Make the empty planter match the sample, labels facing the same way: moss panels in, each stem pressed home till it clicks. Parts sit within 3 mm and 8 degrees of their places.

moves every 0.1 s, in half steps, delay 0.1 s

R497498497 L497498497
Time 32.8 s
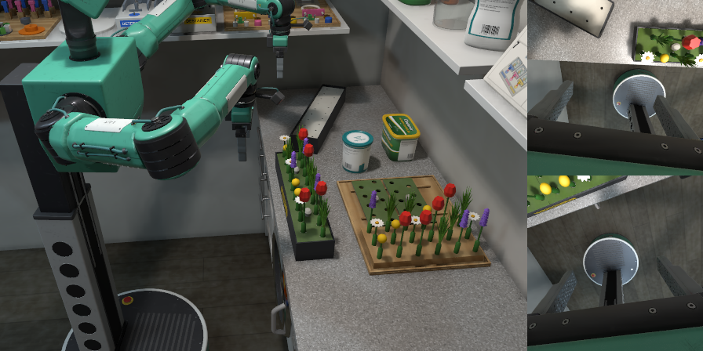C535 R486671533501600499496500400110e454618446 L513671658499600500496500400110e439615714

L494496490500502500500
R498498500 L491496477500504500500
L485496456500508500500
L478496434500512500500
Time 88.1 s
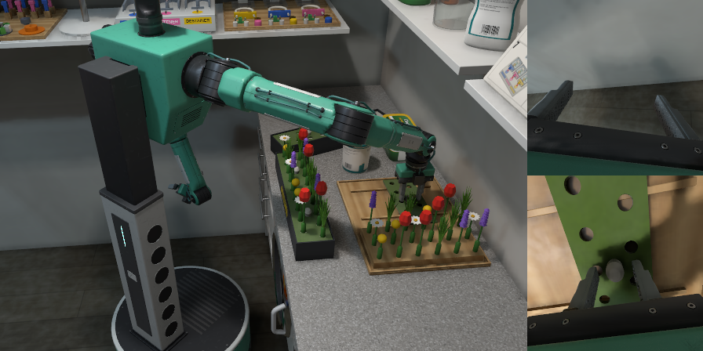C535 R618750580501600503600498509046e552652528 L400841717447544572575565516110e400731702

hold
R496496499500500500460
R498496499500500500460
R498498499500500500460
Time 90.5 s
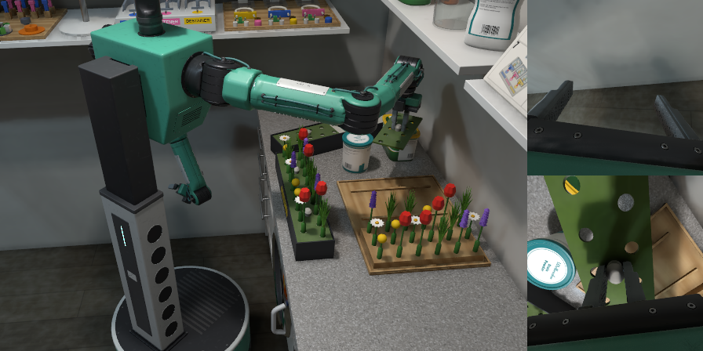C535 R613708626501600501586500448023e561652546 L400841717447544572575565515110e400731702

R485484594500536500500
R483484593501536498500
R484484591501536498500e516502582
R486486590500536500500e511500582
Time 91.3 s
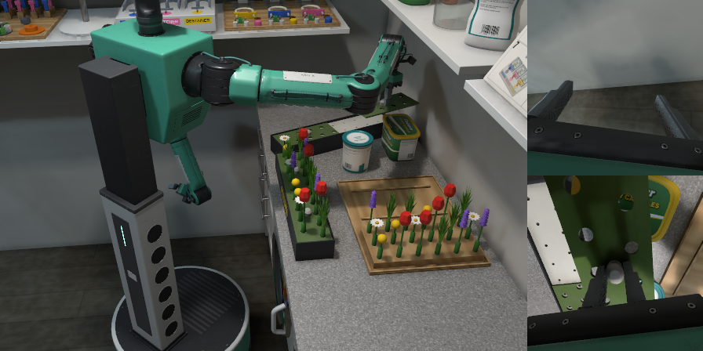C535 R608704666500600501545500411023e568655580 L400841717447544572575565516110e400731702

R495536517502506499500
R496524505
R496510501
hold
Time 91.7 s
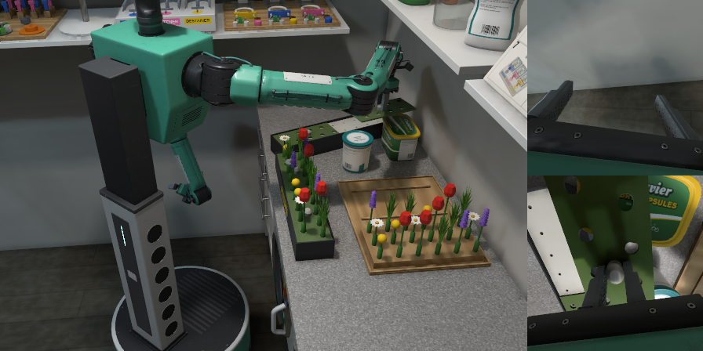C535 R608712669501600502542501409023e567659584 L400841717447544572575565516110e400731702

hold
R491496510498500499500
R484498525496500499500
R475502543494500500500
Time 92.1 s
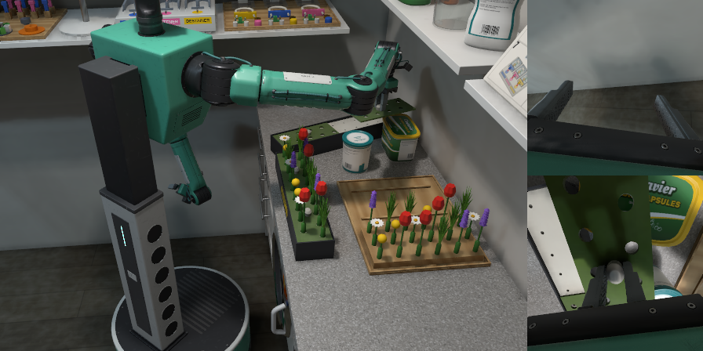C535 R607712671501600501542500409023e567659585 L400841717447544572575565516110e400731702

R467502557492500500500
R460504567490500499500
R460506567490502499500e486498585
R460514567490500497500
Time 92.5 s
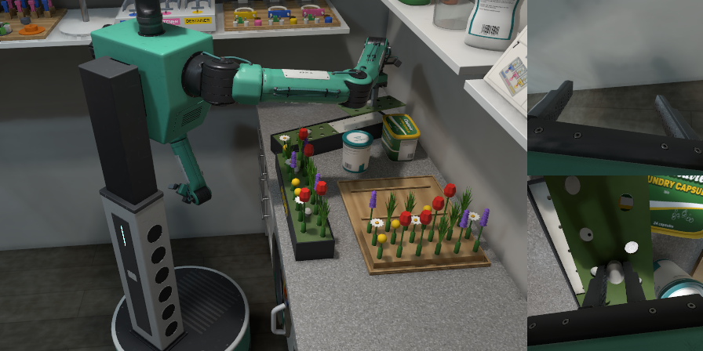C535 R601713682501600495542495409023e566660599 L400841717447544572575565516110e400731702

R464526560488500497500
R473548542488500499500
R485560523490500499500
R493556508492500498500
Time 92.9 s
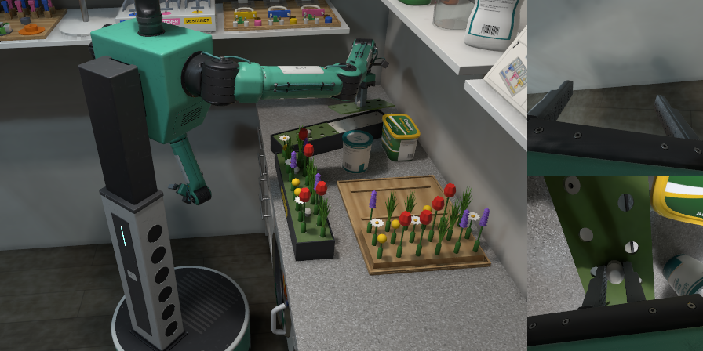C535 R594722696502599485541485410023e561662615 L400841717447545572575565515110e400731702

R496542501
R496532501498500499500
R498524501
R499520504
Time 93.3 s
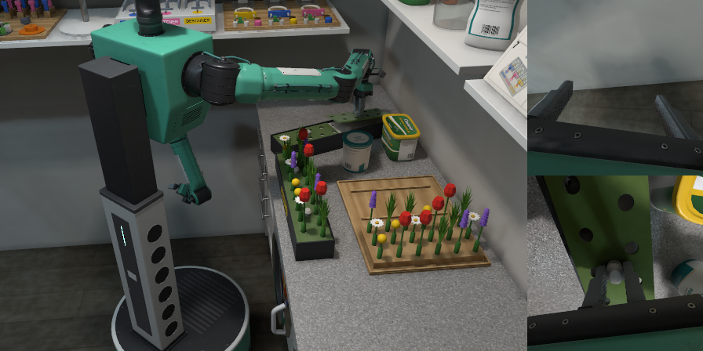C535 R594731697502598482541483410023e558667621 L400841717447544572575565516110e400731702

R503516505501500496500
R503512503504500493500
R500510500507498490500
R498508499510498495500e506500485
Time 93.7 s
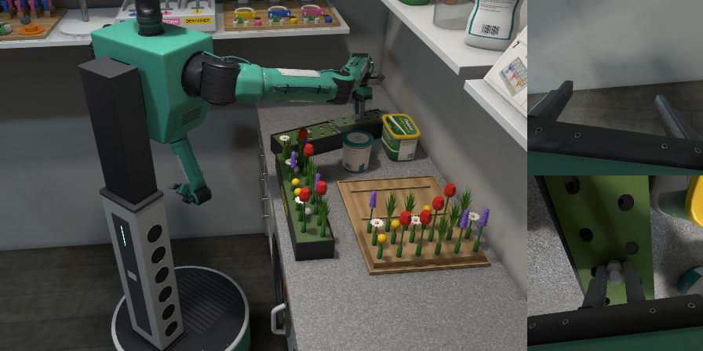C535 R595736698506598484541483410023e557669622 L400841717447544572575565515110e400731702

R495506503512500501500
R496506501517500507500
R496508499520500510500
R497510497517500507500
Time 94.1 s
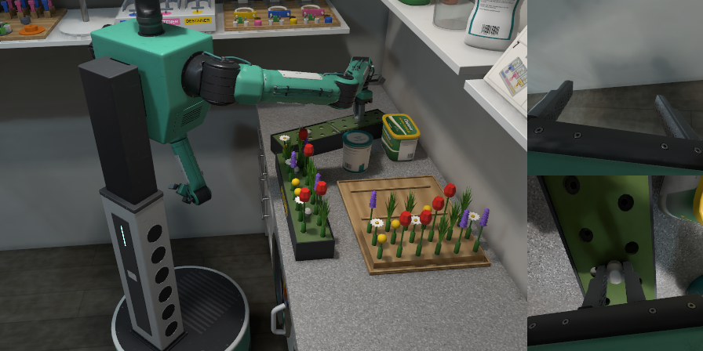C535 R595738698504600494541493409023e559669616 L400841717447544572575565515110e400731702

R497508495509500505500
R497504497
hold
hold
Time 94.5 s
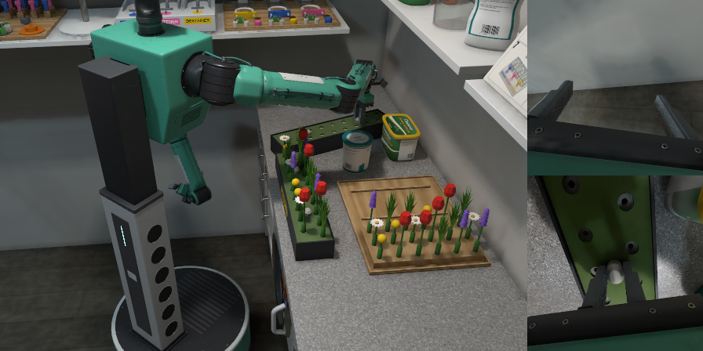C535 R595739698501600501542500409023e560671612 L400841717447544572575565516110e400731702

R496502499500500500516
hold
hold
hold
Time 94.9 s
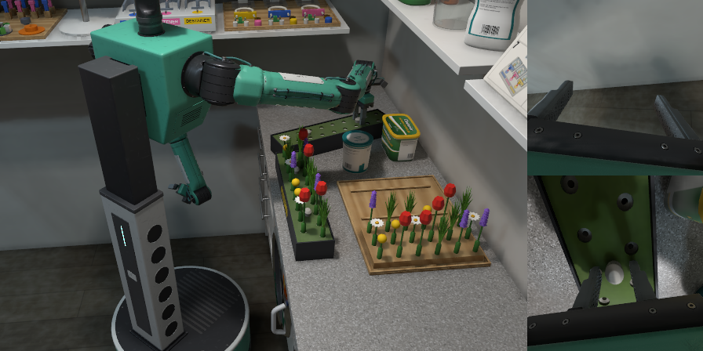C535 R595740698501600501542500409038e560671612 L400841717447544572575565515110e400731702

R498496499
R498486499
R497470497
R498450487
R502438471500498500500
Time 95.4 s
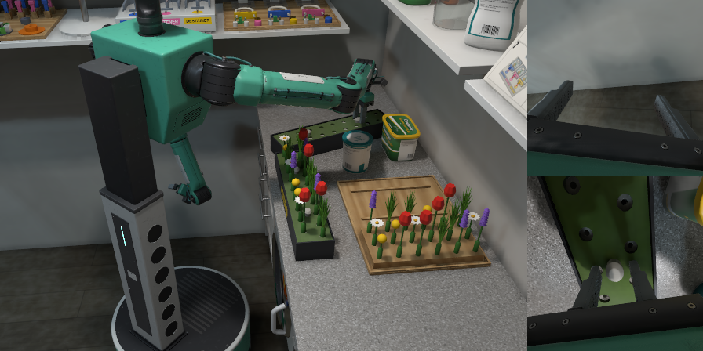C535 R595737698501600501542500409039e561670611 L400841717447544572575565515110e400731702

R507442440500494500500
R512452414500492500500
R514460400500492500500e519476408
R513462400500492500500
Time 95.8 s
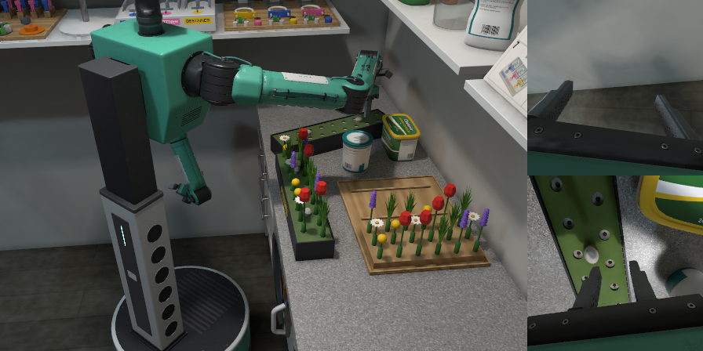C535 R596726688501600501544500410039e565666597 L400841717447544572575565515110e400731702

R512464401499492502500
R512466401499492502500
R511466399499492502500
R509468398498492499500
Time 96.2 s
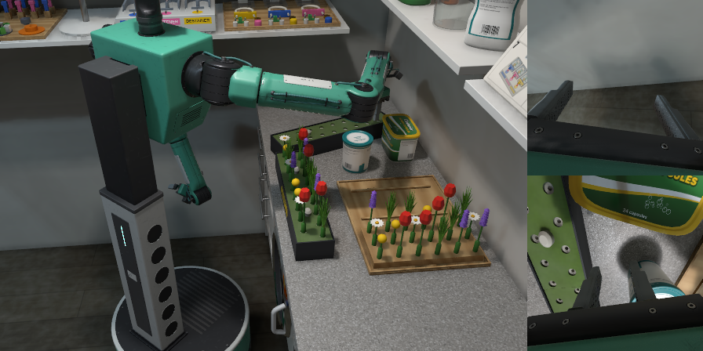C535 R600718664501600501550501414039e567661576 L400841717447544572575565516110e400731702

R509470398498492499500
R507472398499492502511
R505474397499492502500
R505476397498492499500
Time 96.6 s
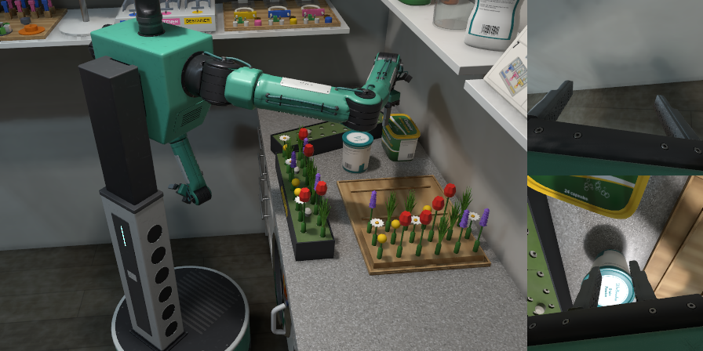C535 R602712641501600501556501417046e564656555 L400841717447544572575565516110e400731702

R504476395498490499500
R503478397499492502500
R501480396499492502500
R499484396500492500500
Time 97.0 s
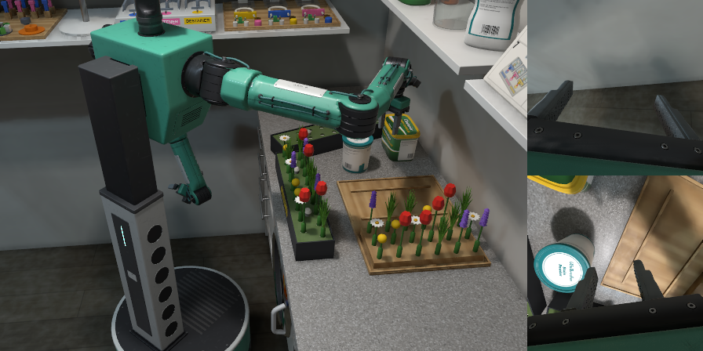C535 R604707618501600501561500421050e557651537 L400841717447544572575565516110e400731702

R499484396500492500500
R499484396500492500500
R499484396498492499500
R499484396498492499500e455482445
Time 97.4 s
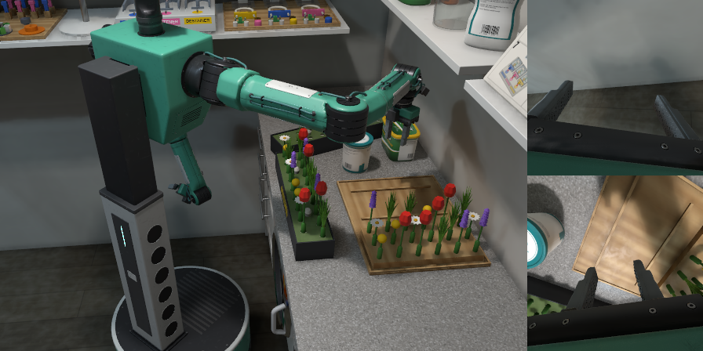C535 R604705597500600501566500424050e547644520 L400841717447544572575565516110e400731702

R499484396500492500500
R499484396499492502500
R498486393498492501500
R499486396500492500500
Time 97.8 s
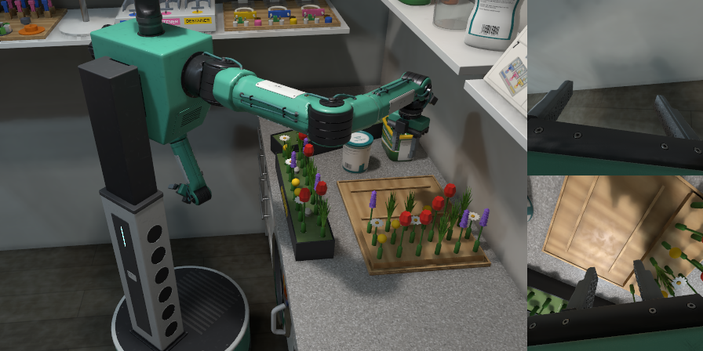C535 R604702571500600500571500429050e536639509 L400841717447544572575565516110e400731702

R499488398500492500500
R499496402498492499500
R498518427498494499500e474498482
R497538453500496500500
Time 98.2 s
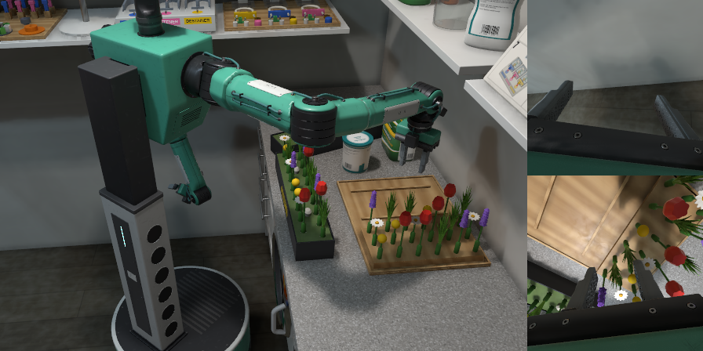C535 R605700548500600500575500434050e525635501 L400841717447544572575565516110e400731702

R498536477
R498524491
R496510499
R496500501
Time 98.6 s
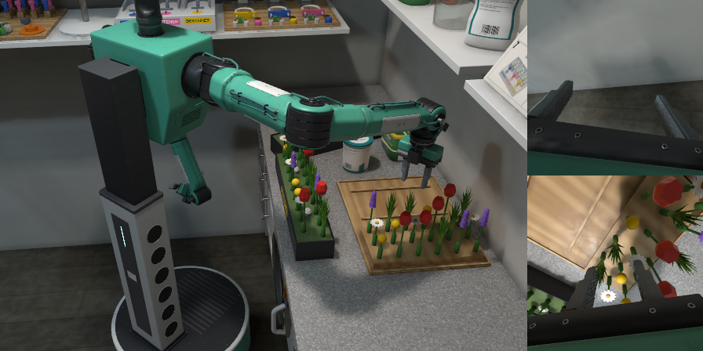C535 R605708542500600500576500435050e524635500 L400841717447544572575565516110e400731702

hold
hold
R498508499
R498520499
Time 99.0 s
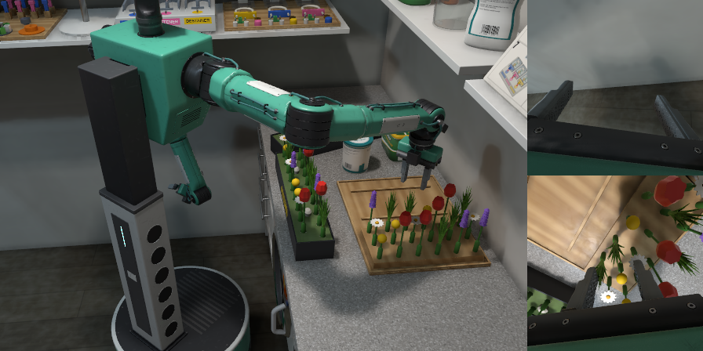C535 R605708542500600500576500435050e524635500 L400841717447544572575565516110e400731702

R498530499
R498538499
R496540499
R496540499
